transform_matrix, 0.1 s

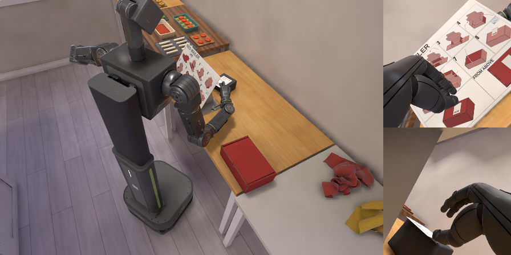R 553 -145 931, 71 52 -47, 38 28 88, 30, tips 13 18 105, 20 61 105, 5 61 105, -8 34 55, -18 33 50. L 382 169 980, 38 -32 -87, -67 56 -50, 3, tips 13 -29 105, 17 -43 106, 3 -46 106, -10 -48 102, -23 -46 92. Base. Camera -488 -622 1884, 53 36 -77, 57 -82 1
right matrix: -0.590 0.380 0.712 0.553 0.807 0.280 0.520 -0.145 -0.002 0.882 -0.472 0.931; gripper: 0.030; thumb: 0.013 0.018 0.105; index: 0.020 0.061 0.105; middle: 0.005 0.061 0.105; ring: -0.008 0.034 0.055; little: -0.018 0.033 0.050
left matrix: -0.641 -0.666 0.383 0.382 -0.768 0.556 -0.318 0.169 -0.001 -0.498 -0.867 0.980; gripper: 0.003; thumb: 0.013 -0.029 0.105; index: 0.017 -0.043 0.106; middle: 0.003 -0.046 0.106; ring: -0.010 -0.048 0.102; little: -0.023 -0.046 0.092
base: 0.000 0.000 0.000

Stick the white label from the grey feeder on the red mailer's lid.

right matrix: -0.587 0.371 0.720 0.560 0.810 0.268 0.522 -0.137 0.001 0.889 -0.458 0.924
left matrix: -0.640 -0.666 0.383 0.382 -0.768 0.556 -0.319 0.169 -0.001 -0.498 -0.867 0.980; gripper: 0.000; thumb: 0.013 -0.034 0.105; index: 0.017 -0.042 0.105; middle: 0.003 -0.042 0.106; ring: -0.010 -0.044 0.102; little: -0.023 -0.044 0.092
